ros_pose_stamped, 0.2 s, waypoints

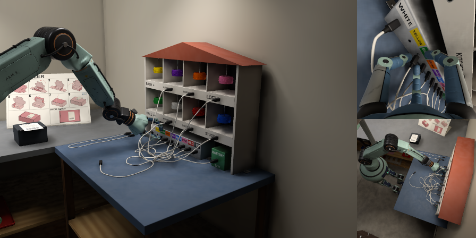R 706 156 46, 83 -5 -56, 26 -85 45, 29, tips 0 -20 147, 25 14 148, -17 10 146. Base. Camera -17 -975 454, 58 78 -24, 80 -59 1
pose: {position: {x: 0.7065, y: 0.1562, z: 0.0456}, orientation: {x: 0.854, y: 0.228, z: 0.444, w: 0.147}}
gripper: {position: 0.0291}
thumb: {thumb_x: 0.0000, thumb_y: -0.0195, thumb_z: 0.1468}
index: {index_x: 0.0253, index_y: 0.0136, index_z: 0.1478}
middle: {middle_x: -0.0167, middle_y: 0.0098, middle_z: 0.1464}
base: {forward: 0.0000, left: 0.0000, turn_left: 0.000}

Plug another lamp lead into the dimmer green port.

pose: {position: {x: 0.6974, y: 0.1555, z: 0.0453}, orientation: {x: 0.832, y: 0.227, z: 0.482, w: 0.153}}
gripper: {position: 0.0357}
thumb: {thumb_x: 0.0000, thumb_y: -0.0200, thumb_z: 0.1467}
index: {index_x: 0.0336, index_y: 0.0181, index_z: 0.1496}
middle: {middle_x: -0.0166, middle_y: 0.0096, middle_z: 0.1464}
base: {forward: -0.0002, left: 0.0000, turn_left: 0.000}
